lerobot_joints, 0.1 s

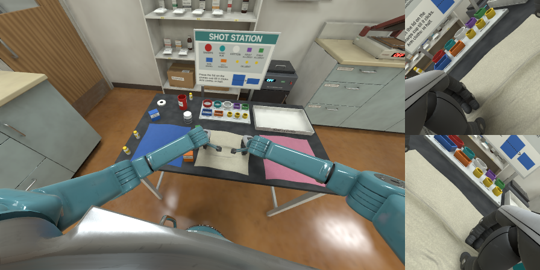R joints 60 26 -87 84 22 -60 75, 535 -106 13, 0 0 -100, 100 3 0, 17, tips 16 36 120, 21 66 123, 4 71 123. L joints 35 14 -50 84 3 -70 51, 529 89 13, 0 0 -100, -100 -3 0, 18, tips 16 -35 121, 21 -66 123, 4 -71 124. Torso joints 358. Base. Camera 126 17 608, 61 14 -78, 22 -98 0
{"right_j1.pos": 59.9, "right_j2.pos": 25.9, "right_j3.pos": -87.4, "right_j4.pos": 84.5, "right_j5.pos": 21.8, "right_j6.pos": -60.3, "right_j7.pos": 75.4, "right_grip.pos": 18, "right_thumb_x.pos": 16.3, "right_thumb_y.pos": 35.9, "right_thumb_z.pos": 120.2, "right_index_x.pos": 20.7, "right_index_y.pos": 65.6, "right_index_z.pos": 123.3, "right_middle_x.pos": 4.1, "right_middle_y.pos": 70.8, "right_middle_z.pos": 123.3, "left_j1.pos": 35.3, "left_j2.pos": 13.9, "left_j3.pos": -49.9, "left_j4.pos": 84.4, "left_j5.pos": 3.0, "left_j6.pos": -70.1, "left_j7.pos": 51.5, "left_grip.pos": 19, "left_thumb_x.pos": 16.3, "left_thumb_y.pos": -35.4, "left_thumb_z.pos": 120.6, "left_index_x.pos": 20.5, "left_index_y.pos": -66.0, "left_index_z.pos": 123.2, "left_middle_x.pos": 3.8, "left_middle_y.pos": -71.4, "left_middle_z.pos": 123.6, "t1.pos": 358.3, "forward.pos": 0.0, "left.pos": 0.0, "turn_left.pos": 0.0}

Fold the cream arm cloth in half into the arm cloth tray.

{"right_j1.pos": 59.8, "right_j2.pos": 25.8, "right_j3.pos": -87.5, "right_j4.pos": 84.3, "right_j5.pos": 21.7, "right_j6.pos": -60.1, "right_j7.pos": 75.4, "right_grip.pos": 44, "right_thumb_x.pos": 15.1, "right_thumb_y.pos": 17.5, "right_thumb_z.pos": 124.2, "right_index_x.pos": 21.2, "right_index_y.pos": 77.7, "right_index_z.pos": 125.8, "right_middle_x.pos": 4.1, "right_middle_y.pos": 76.7, "right_middle_z.pos": 126.0, "left_j1.pos": 35.2, "left_j2.pos": 13.7, "left_j3.pos": -50.0, "left_j4.pos": 83.8, "left_j5.pos": 3.0, "left_j6.pos": -69.7, "left_j7.pos": 51.5, "left_grip.pos": 22, "left_thumb_x.pos": 15.3, "left_thumb_y.pos": -30.4, "left_thumb_z.pos": 122.8, "left_index_x.pos": 20.5, "left_index_y.pos": -66.1, "left_index_z.pos": 124.3, "left_middle_x.pos": 3.8, "left_middle_y.pos": -68.4, "left_middle_z.pos": 124.7, "t1.pos": 358.3, "forward.pos": -0.1, "left.pos": 0.0, "turn_left.pos": 0.0}
